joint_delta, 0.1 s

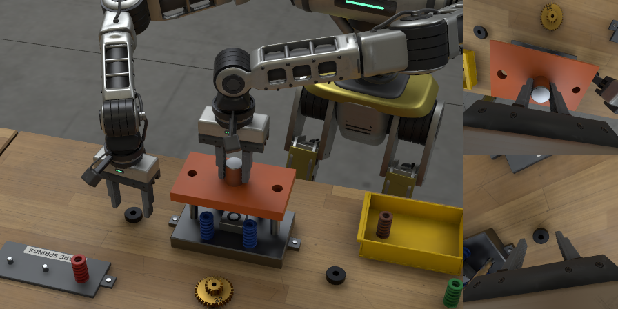R joints 78 52 -90 83 -96 80 -150, 499 -314 38, 0 0 -100, 1 -100 0, 59. L joints 104 -13 -107 57 -67 81 75, 460 -118 157, 0 0 -100, 15 -99 0, 32. Torso joints 385. Base. Camera 1308 252 972, -70 -31 -64, -40 92 -1

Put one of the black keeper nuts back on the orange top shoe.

R500501500503499500502500 L507504504505502504501468
